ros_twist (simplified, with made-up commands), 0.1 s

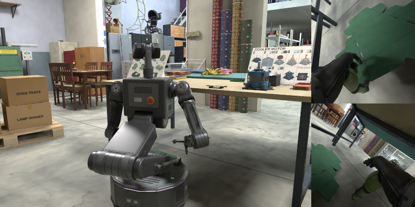R 337 -174 306, 53 14 -84, 81 20 55, 96, tips 15 -12 123, 21 106 124, 4 106 125, -13 107 122, -28 105 102. L 333 254 165, -30 11 -95, -95 -5 30, 36, tips 15 -14 116, 16 -87 118, 6 -45 62, -10 -43 56, -22 -42 51. Base. Camera -1386 -593 968, 92 36 -18, 36 -93 -1

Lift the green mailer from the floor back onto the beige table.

right_twist: {linear: {x: 0.000, y: 0.000, z: 0.000}, angular: {x: 0.00, y: 0.00, z: 0.00}}
right_gripper: {position: 0.096}
right_thumb: {thumb_x: 0.000, thumb_y: 0.000, thumb_z: 0.000}
right_index: {index_x: 0.000, index_y: 0.000, index_z: 0.000}
right_middle: {middle_x: 0.000, middle_y: 0.000, middle_z: 0.000}
right_ring: {ring_x: 0.000, ring_y: 0.000, ring_z: 0.000}
right_little: {little_x: 0.000, little_y: 0.000, little_z: 0.000}
left_twist: {linear: {x: 0.025, y: -0.019, z: 0.096}, angular: {x: 0.06, y: 0.10, z: -0.01}}
left_gripper: {position: 0.022}
left_thumb: {thumb_x: 0.000, thumb_y: 0.000, thumb_z: 0.000}
left_index: {index_x: 0.000, index_y: 0.000, index_z: 0.000}
left_middle: {middle_x: 0.000, middle_y: 0.000, middle_z: 0.000}
left_ring: {ring_x: 0.000, ring_y: 0.000, ring_z: 0.000}
left_little: {little_x: 0.000, little_y: 0.000, little_z: 0.000}
cmd_vel: {linear: {x: 0.000, y: 0.000}, angular: {z: 0.00}}
